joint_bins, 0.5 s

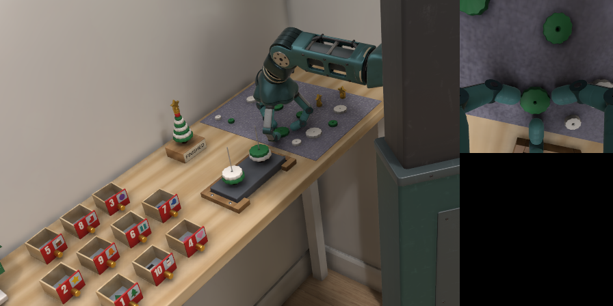R joints -46 -8 102 -14 -56 -158, 317 211 857, 0 0 -100, -89 -46 0, 41, tips 0 -29 137, 24 14 137, -25 14 137. Torso joints 813. Base. Camera -827 353 1592, 83 -1 -55, -13 -98 -17

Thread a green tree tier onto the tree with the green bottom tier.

128 128 126 127 129 129 47 128 130 128 126 127 129 133 125 128 128 128 128 128
